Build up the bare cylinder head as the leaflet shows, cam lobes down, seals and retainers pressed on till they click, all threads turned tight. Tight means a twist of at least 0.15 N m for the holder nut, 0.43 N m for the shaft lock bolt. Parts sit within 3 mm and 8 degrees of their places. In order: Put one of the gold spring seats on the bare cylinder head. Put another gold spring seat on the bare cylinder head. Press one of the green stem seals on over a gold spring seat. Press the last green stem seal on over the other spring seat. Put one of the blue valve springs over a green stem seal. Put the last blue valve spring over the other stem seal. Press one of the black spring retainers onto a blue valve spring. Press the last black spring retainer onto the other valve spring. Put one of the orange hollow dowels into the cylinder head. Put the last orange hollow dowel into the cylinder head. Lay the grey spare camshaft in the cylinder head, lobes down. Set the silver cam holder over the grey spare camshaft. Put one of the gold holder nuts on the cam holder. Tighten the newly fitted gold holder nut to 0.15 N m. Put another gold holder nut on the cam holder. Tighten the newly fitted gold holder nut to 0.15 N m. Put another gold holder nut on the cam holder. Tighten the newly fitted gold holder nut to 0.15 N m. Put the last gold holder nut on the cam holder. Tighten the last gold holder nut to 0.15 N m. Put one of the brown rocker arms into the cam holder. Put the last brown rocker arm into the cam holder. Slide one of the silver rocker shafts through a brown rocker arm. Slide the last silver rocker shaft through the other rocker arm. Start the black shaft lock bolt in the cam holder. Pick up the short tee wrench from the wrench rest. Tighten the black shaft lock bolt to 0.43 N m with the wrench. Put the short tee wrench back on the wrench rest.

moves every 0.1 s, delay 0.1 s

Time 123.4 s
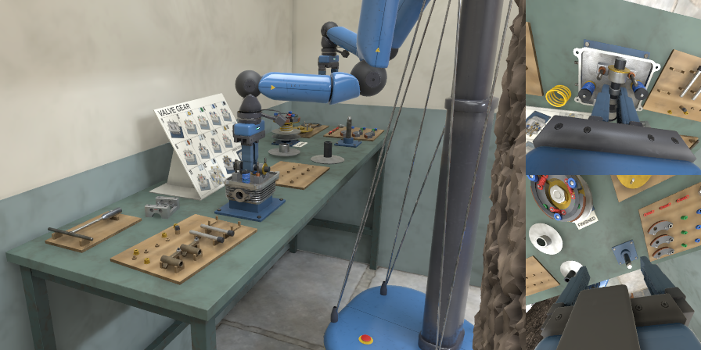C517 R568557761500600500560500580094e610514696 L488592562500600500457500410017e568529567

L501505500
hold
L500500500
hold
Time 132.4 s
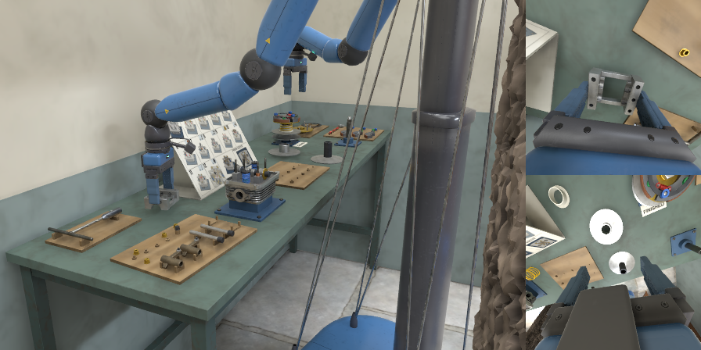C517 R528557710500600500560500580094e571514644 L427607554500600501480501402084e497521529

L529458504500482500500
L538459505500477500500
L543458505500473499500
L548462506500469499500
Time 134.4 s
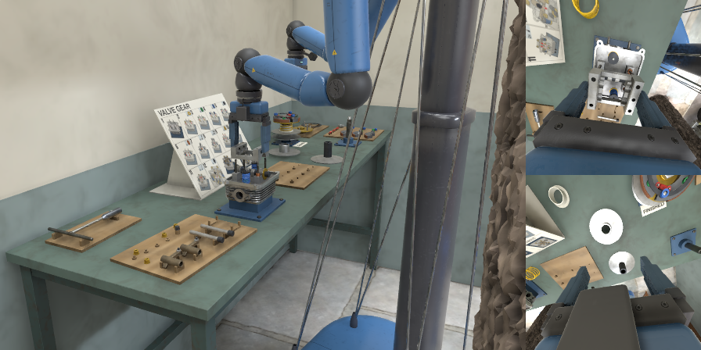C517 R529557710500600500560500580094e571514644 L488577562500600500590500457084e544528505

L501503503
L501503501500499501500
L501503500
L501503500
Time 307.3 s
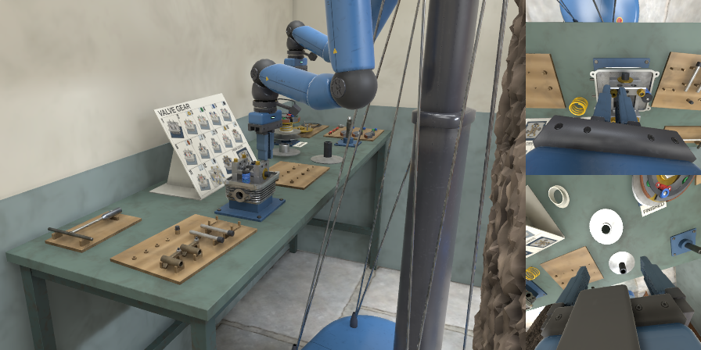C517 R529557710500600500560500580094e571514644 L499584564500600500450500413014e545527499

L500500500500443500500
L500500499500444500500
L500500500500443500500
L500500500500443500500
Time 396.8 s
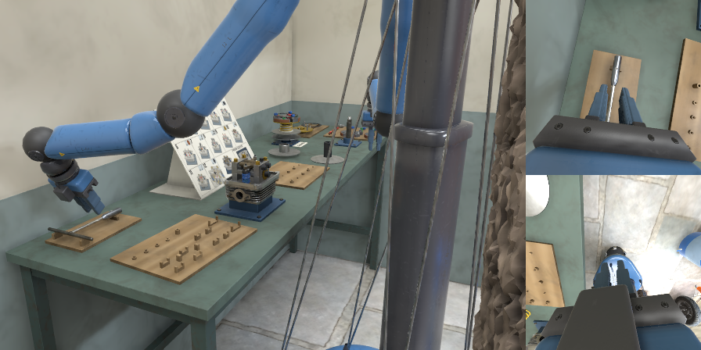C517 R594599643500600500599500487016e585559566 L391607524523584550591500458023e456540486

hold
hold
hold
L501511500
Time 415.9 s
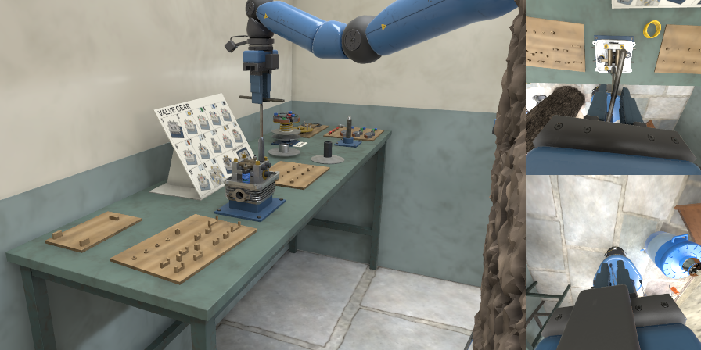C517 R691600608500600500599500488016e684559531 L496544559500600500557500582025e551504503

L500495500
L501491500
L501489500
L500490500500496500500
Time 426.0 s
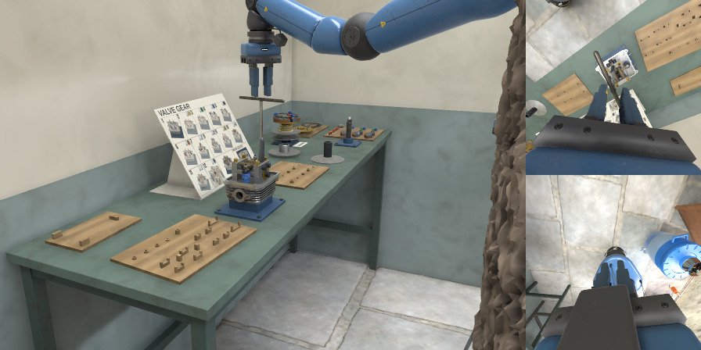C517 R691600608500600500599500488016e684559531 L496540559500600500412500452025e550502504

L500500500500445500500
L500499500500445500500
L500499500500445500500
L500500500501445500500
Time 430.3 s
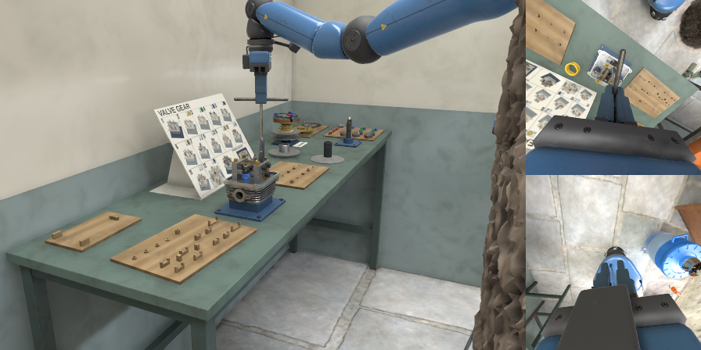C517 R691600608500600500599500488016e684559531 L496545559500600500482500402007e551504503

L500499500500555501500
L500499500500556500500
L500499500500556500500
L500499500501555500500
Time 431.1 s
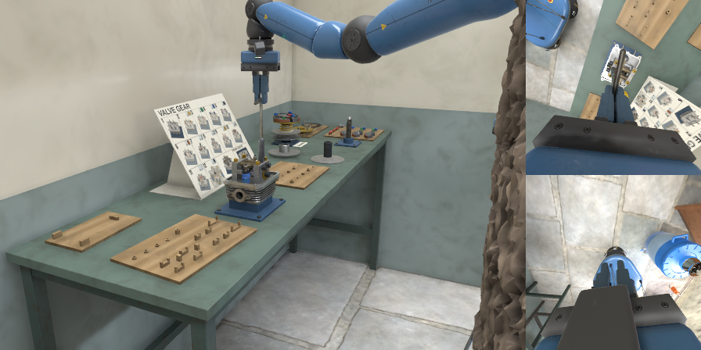C517 R691600608500600500599500488016e684559531 L496545559500600500405500530007e551504503

L501499500500555500500
L501499500500556500500
L500499500500556500500
L500499500500555500500
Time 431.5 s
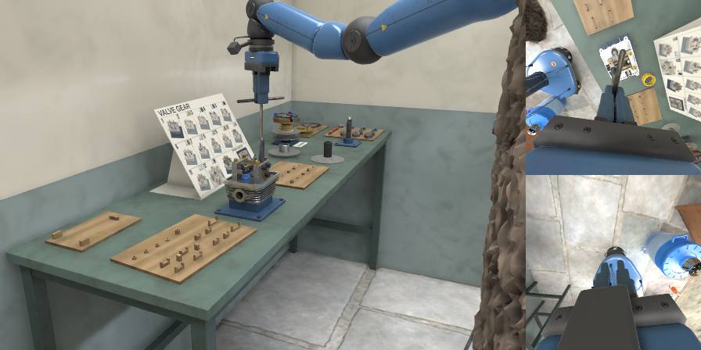C517 R691600608500600500599500488016e684559531 L496545559500600500459500591007e551504503

L501499500500555500500
L501499500500556500500
L500499500500543499500
L500499499500520499500
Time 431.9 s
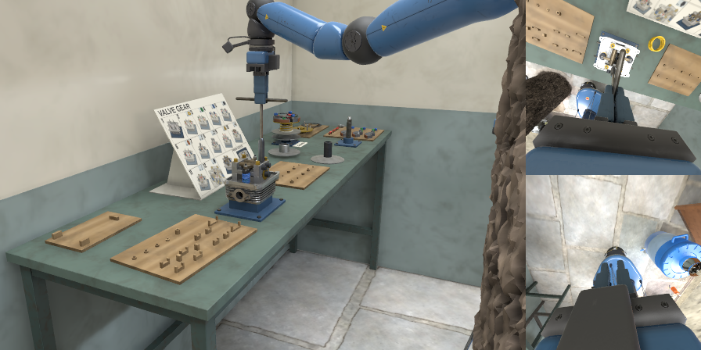C517 R691600608500600500599500488016e684559531 L496545559499600500542500591007e551504503

L501499499
L501499499500501500500
hold
hold
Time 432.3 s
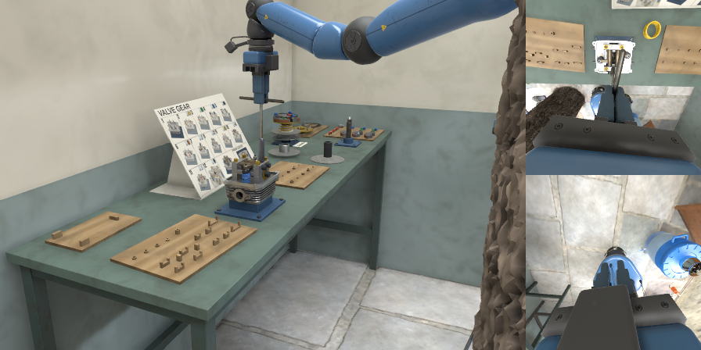C517 R691600608500600500599500488016e684559531 L496545559500600500557500582007e551504503

L501499500500500500518
hold
hold
hold
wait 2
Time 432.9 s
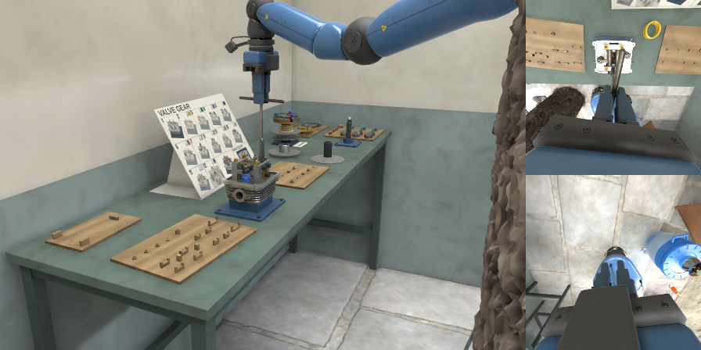C517 R691600608500600500599500488016e684559531 L496545559499600500557500582025e551504503

hold
hold
L500498500
L500493500
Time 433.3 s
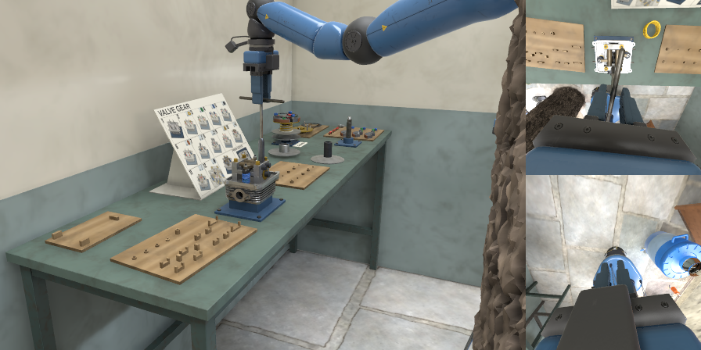C517 R691600608500600500599500488016e684559531 L496545559500600500557500582025e551504503

L500490499
L500489499
L500492500500487500500
L500496500500465500500
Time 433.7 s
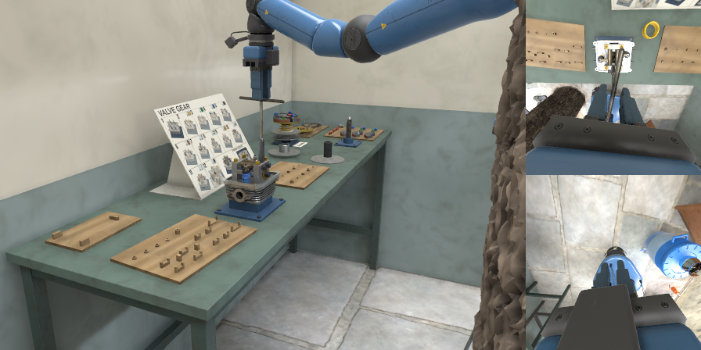C517 R691600608500600500599500488016e684559531 L496541559500600500557500582025e551503504

L500499500500450499500
L500500500500445500500
L500500500500445500500
L501500500500446500500
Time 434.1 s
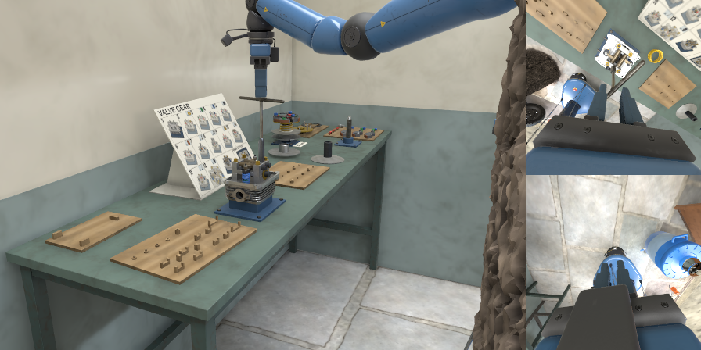C517 R691600608500600500599500488016e684559531 L496540559500600500493500600025e551502504

L500499500500445500500
L500499500500445500500
L500499499500445500500
L500500499500445500500
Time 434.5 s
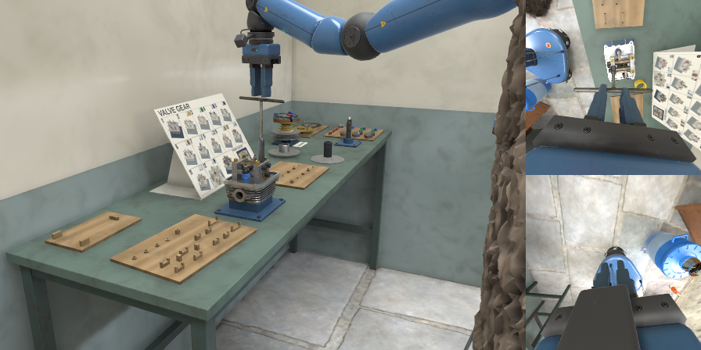C517 R691600608500600500599500488016e684559531 L496540559500600500421500562025e551502504

L500500500500445500500
L500500500500445500500
L500500500500445500500
L500500500500445500500
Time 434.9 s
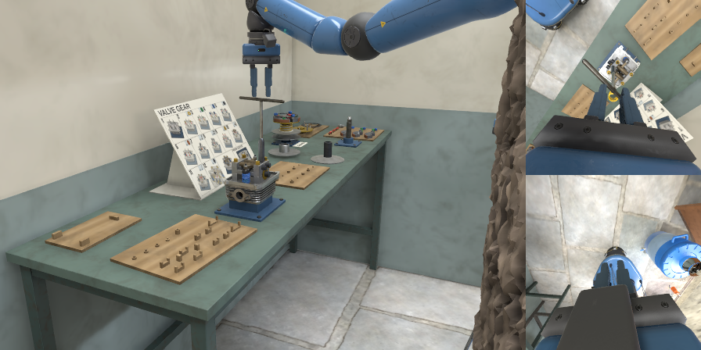C517 R691600608500600500599500488016e684559531 L496540559500600500402500482025e551502504

L500499500501445500500
L501499499501445500500
L501500499500445500500
L500500500500445500500
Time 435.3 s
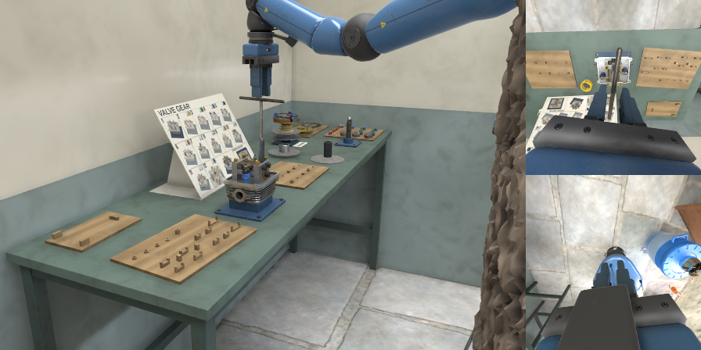C517 R691600608500600500599500488016e684559531 L496540559500600500448500414025e551503504

L500499500500445500500
L500499500500445500500
L500500500500445500500
L500500500501445500500
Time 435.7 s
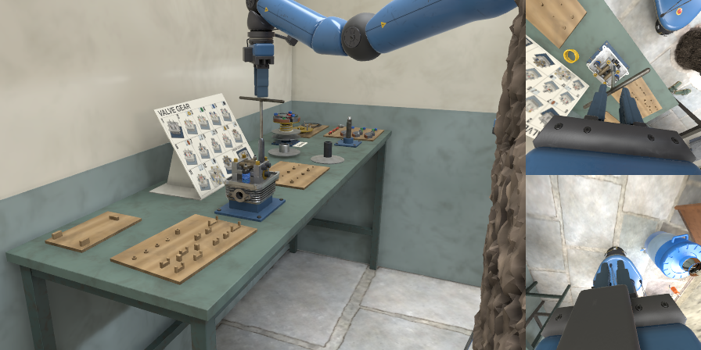C517 R691600608500600500599500488016e684559531 L496540559500600500530500404025e551502504

L500499500501445500500
L500500500500445500500
L500500500500445500500
L500499500500445500500
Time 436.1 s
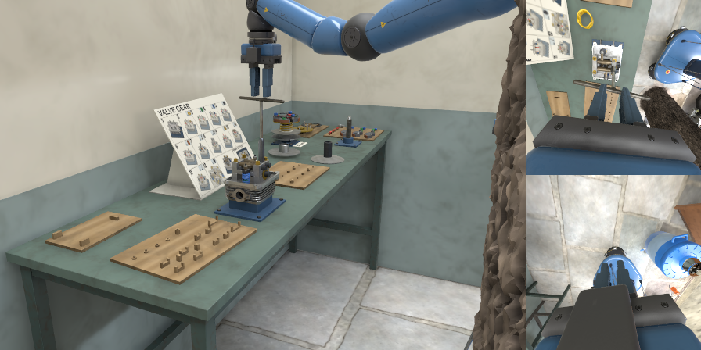C517 R691600608500600500599500488016e684559531 L496540559500600500591500459025e551502504

L500499499500445500500
L500500499500445500500
L501503500500457500500
L500507500501480500500
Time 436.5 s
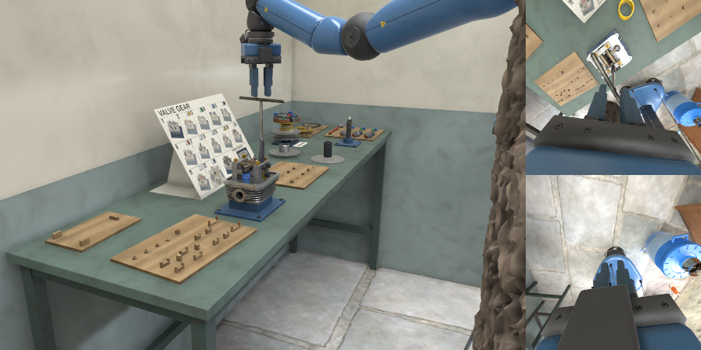C517 R691600608500600500599500488016e684559531 L496540559500600500591500541025e551502504

L500510500
L500509500500500500500
L501506500
L501503500
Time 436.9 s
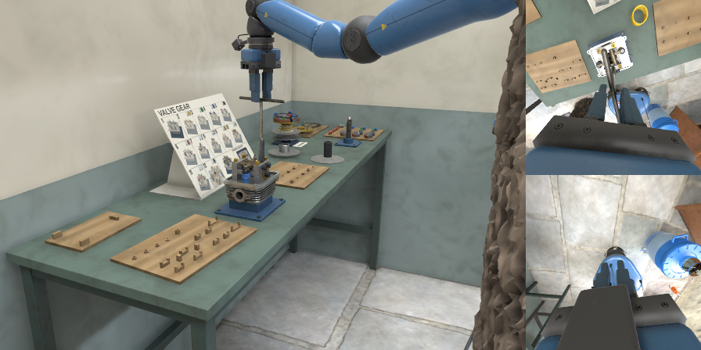C517 R691600608500600500599500488016e684559531 L496544559500600500583500556025e551504503

L500501500500500500500
hold
hold
L500499499500500500474
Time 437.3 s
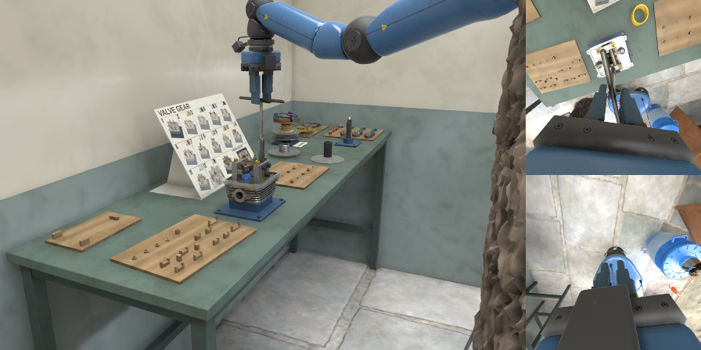C517 R691600608500600500599500488016e684559531 L496545559500600500583500557025e551504503

hold
hold
hold
hold
hold
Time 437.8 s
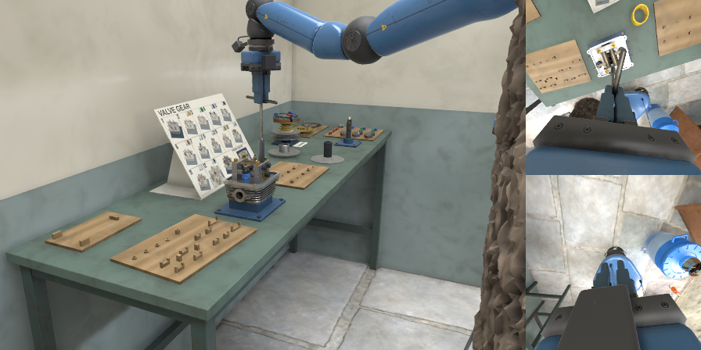C517 R691600608500600500599500488016e684559531 L496545559500600500582500557008e551504503

L500500500500513500500
L500500500500535500500
L500500500500550500500
L500500500500554500500
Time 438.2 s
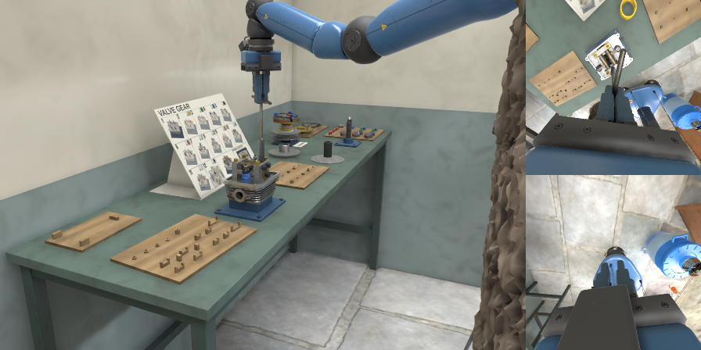C517 R691600608500600500599500488016e684559531 L496545559500600500597500525007e551504503

L500500500500555500500
L500500500500556500500
L500500500500556500500
L500500500500555500500
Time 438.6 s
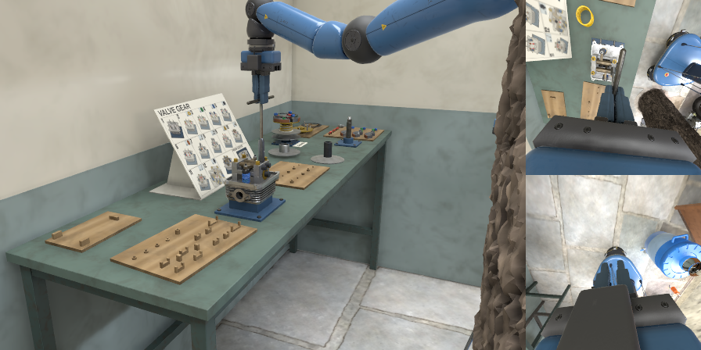C517 R691600608500600500599500488016e684559531 L496545559500600500583500444007e551504503

L501500500500555500500
L501500500500555500500
L500500500500555500500
L500500500500556500500
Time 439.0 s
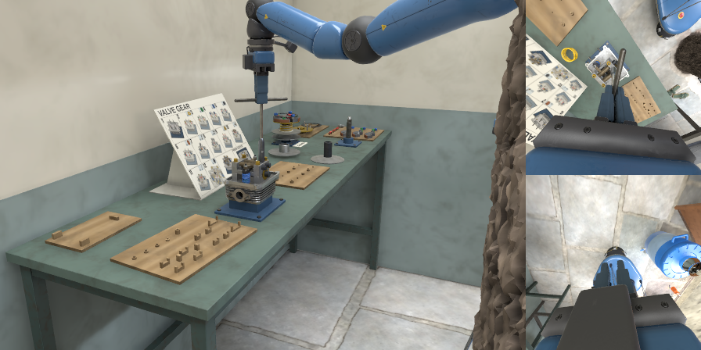C517 R691600608500600500599500488016e684559531 L496545559500600500514500401007e551504503

L500500500500556500500
L500500500500555500500
L500500500500555500500
L500500500500555500500
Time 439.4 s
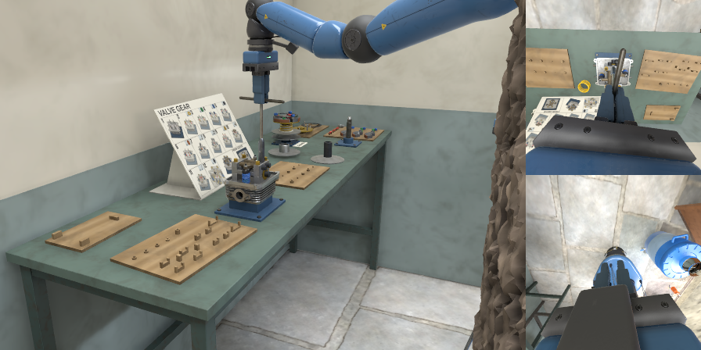C517 R691600608500600500599500488016e684559531 L496545559500600500435500424007e551503503

L501500500500556500500
L501500500500556500500
L500500500500555500500
L500500499500555500500
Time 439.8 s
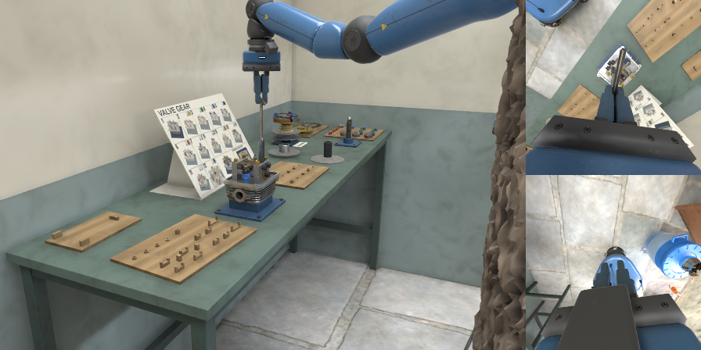C517 R691600608500600500599500488016e684559531 L496545559500600500400500499007e551504504

L500500499501555500500
L500500500500556500500
L500500500500556500500
L500500500500555500500
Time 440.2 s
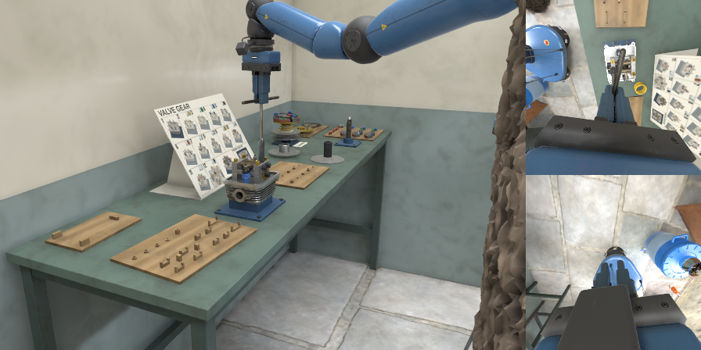C517 R691600608500600500599500488016e684559531 L496545559500600500433500574007e551504503

L500500500500555500500
L500500500500555500500
L500500500500555500500
L500500500500556500500
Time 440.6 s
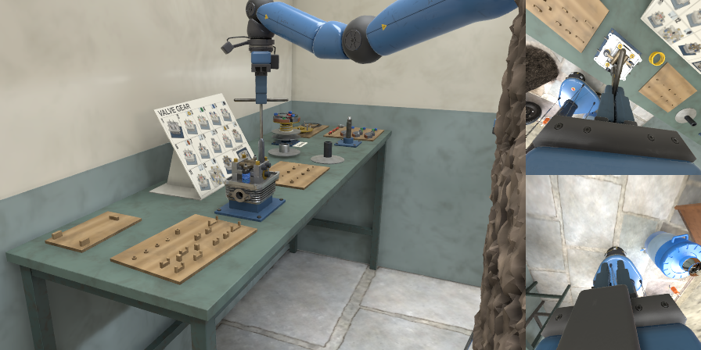C517 R691600608500600500599500488016e684559531 L496545559500600500511500599007e551504503

L500500500500543500500
L500500499500520500500
hold
L500500500
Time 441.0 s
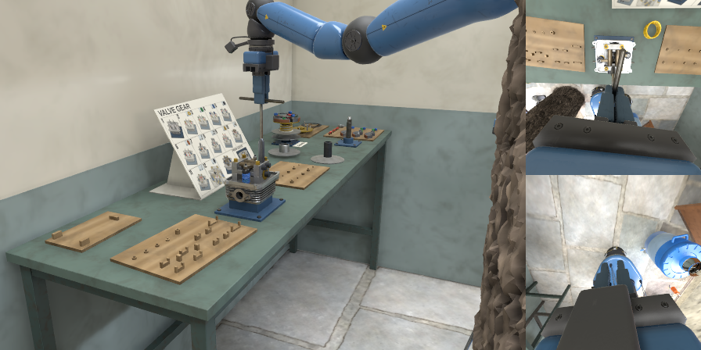C517 R691600608500600500599500488016e684559531 L496545559500600500557500582007e551504503

L500500500500500500500
L500500500500500500518
hold
hold
hold
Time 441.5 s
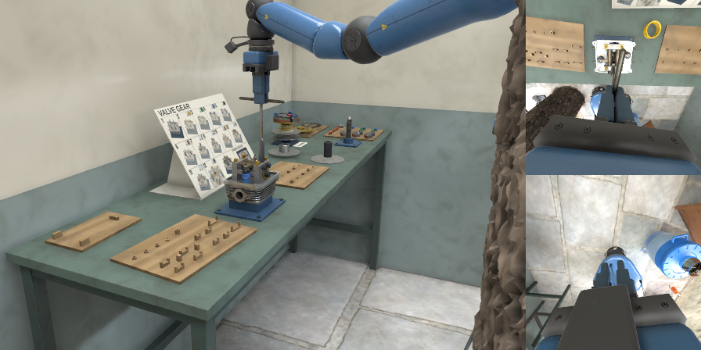C517 R691600608500600500599500488016e684559531 L496545559500600500557500582009e551504503

hold
hold
L501497499
L501493499
L500490500
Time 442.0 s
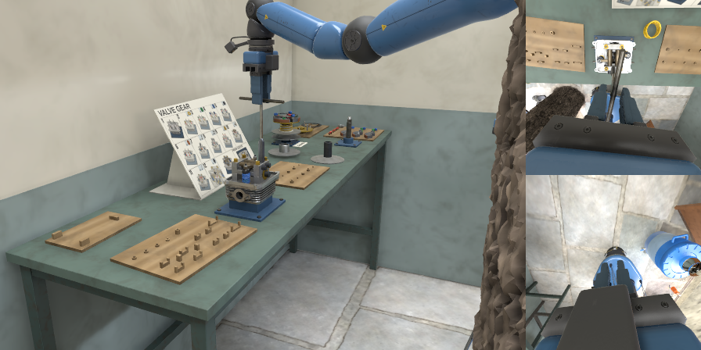C517 R691600608500600500599500488016e684559531 L496545559500600500557500582025e551504503

L500489500
L500492500500487500500
L500496500500463500500
L500499500500447500500
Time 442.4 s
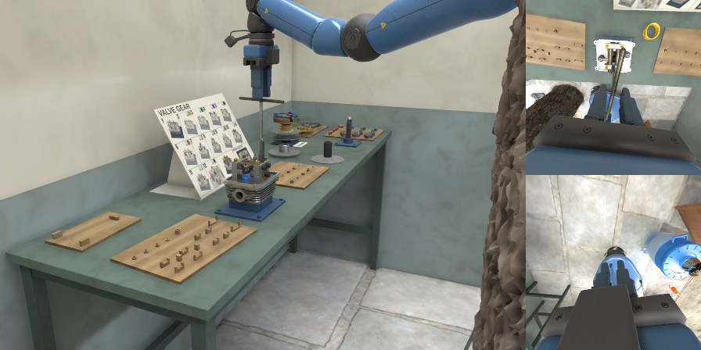C517 R691600608500600500599500488016e684559531 L496541559500600500550500587025e551503504

L500500500500442500500
L500499500500442500500
L500499500500442500500
L500500500500441500500
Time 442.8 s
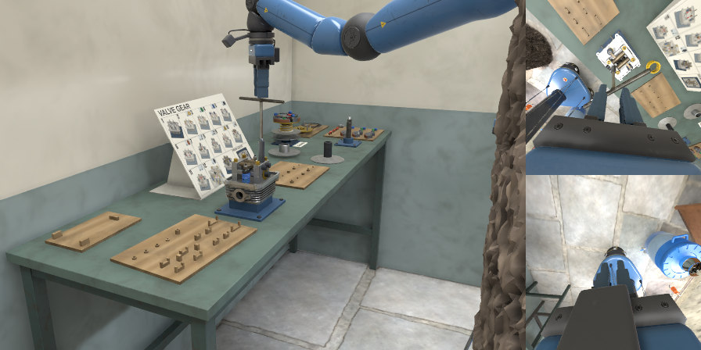C517 R691600608500600500599500488016e684559531 L496540559500600500468500595025e551502504

L500500500500441500500
L500500500500442500500
L500500500500442500500
L500500499500442500500
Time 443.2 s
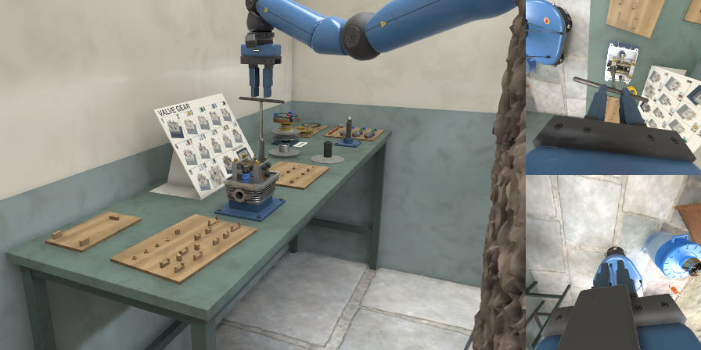C517 R691600608500600500599500488016e684559531 L496541559500600500406500534025e550502504

L500499499500442500500
L500499500500441500500
L500499500500441500500
L501503500500455500500
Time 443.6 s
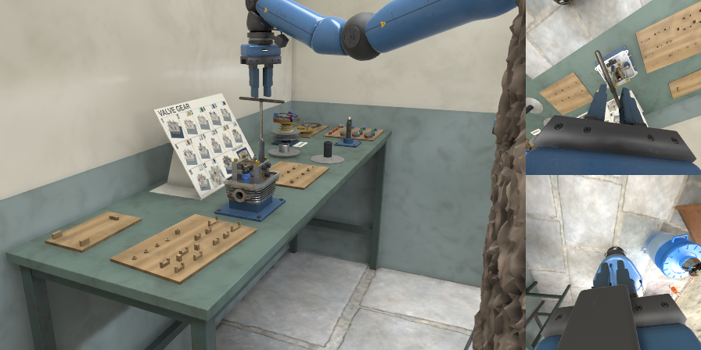C517 R691600608500600500599500488016e684559531 L496540559500600500415500447025e550502504

L501507500500479500500
L500510500500495500500
L500509499
L500507499
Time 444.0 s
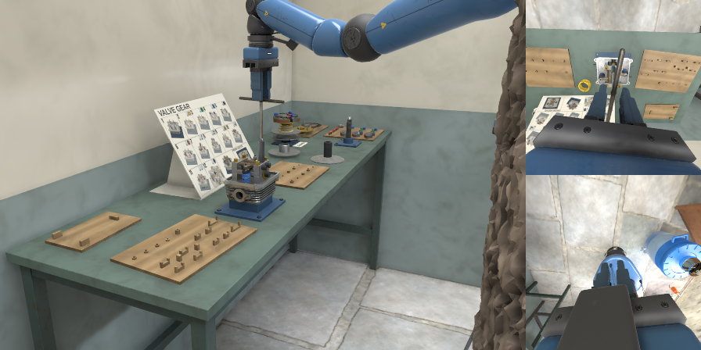C517 R691600608500600500599500488016e684559531 L496544559500600500443500418025e551504504

L500503500
hold
hold
L500499500500500500474
hold
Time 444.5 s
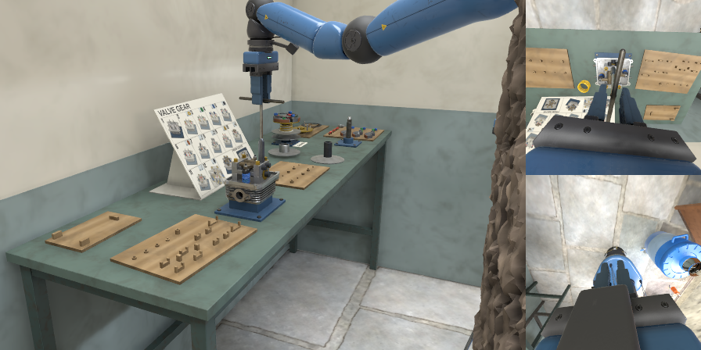C517 R691600608500600500599500488016e684559531 L496545559500600500443500418025e551504503

hold
hold
hold
hold
hold
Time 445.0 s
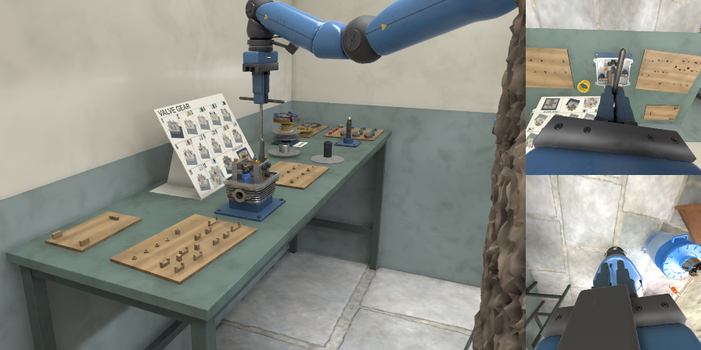C517 R691600608500600500599500488016e684559531 L496545559500600500443500418008e551504503

hold
L501500500500504500500
L501500500500523500500
L500500500500543500500
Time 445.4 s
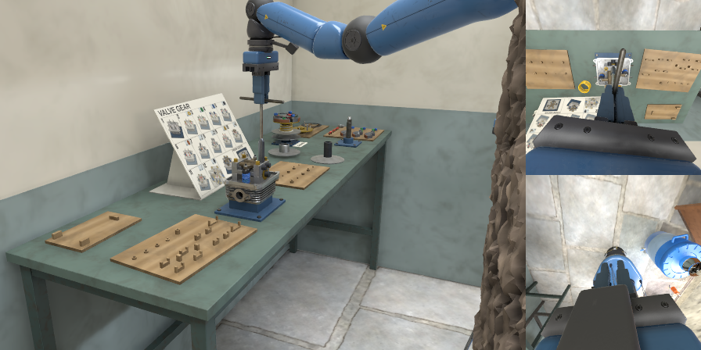C517 R691600608500600500599500488016e684559531 L496545559500600500437500422007e551504503

L500500499500551500500
L500500499500552500500
L500500500500553500500
L500500500500554500500
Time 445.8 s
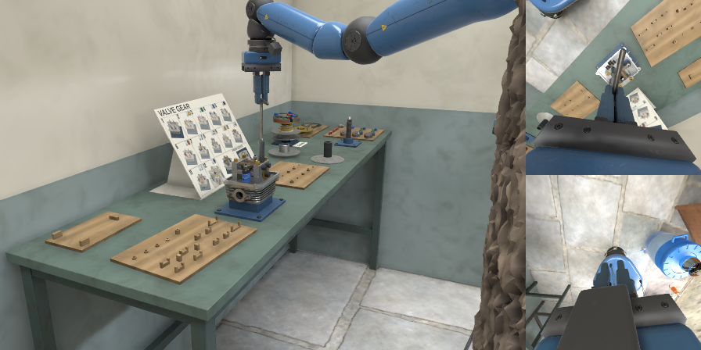C517 R691600608500600500599500488016e684559531 L496545559500600500401500488007e551504503

L500500500500553500500
L500500500500549500500
L500500500500531500500
L500500500500513500500
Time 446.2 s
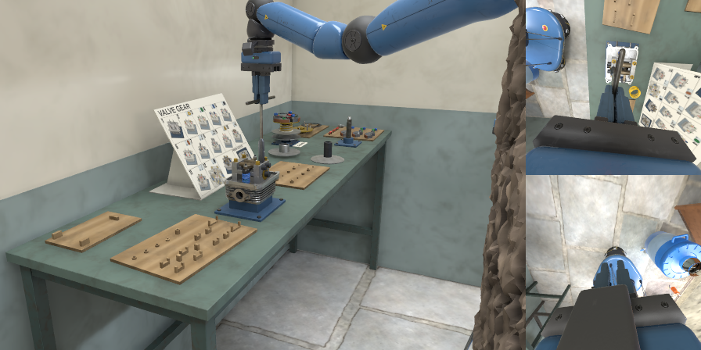C517 R691600608500600500599500488016e684559531 L496545559500600500417500556007e551504503

hold
hold
L500500499500507500500
L500500500500510500500
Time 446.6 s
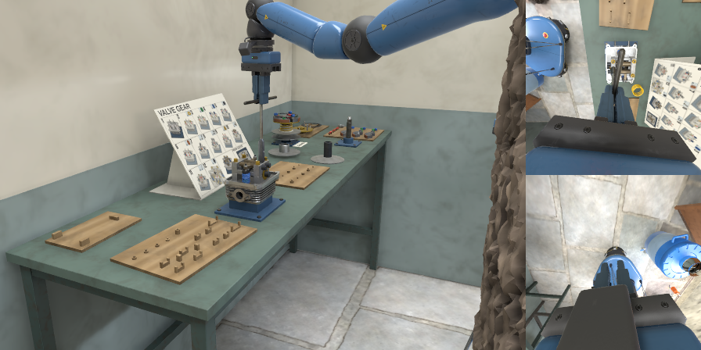C517 R691600608500600500599500488016e684559531 L496545559500600500420500560007e551504503

L500500500500508500500
hold
hold
L500500500500505500518
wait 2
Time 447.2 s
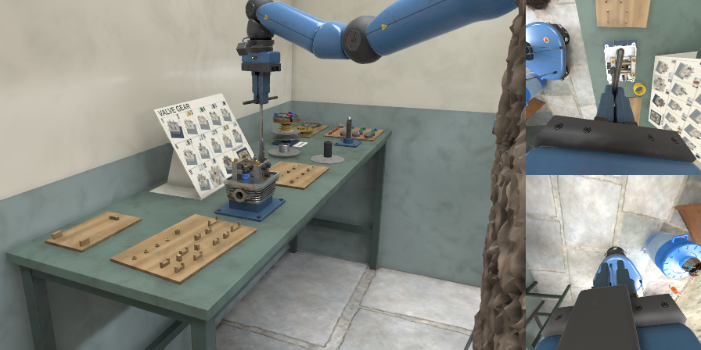C517 R691600608500600500599500488016e684559531 L496545559500600500424500564008e551504503

hold
hold
hold
L500498499500501500500
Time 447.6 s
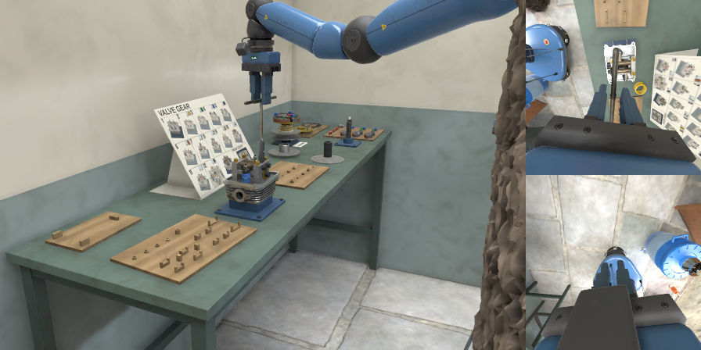C517 R691600608500600500599500488016e684559531 L496545559500600500426500567026e551504503

L501490499501500500500
L501483499502498500500
L503486498504492500500
L506494497508485500500
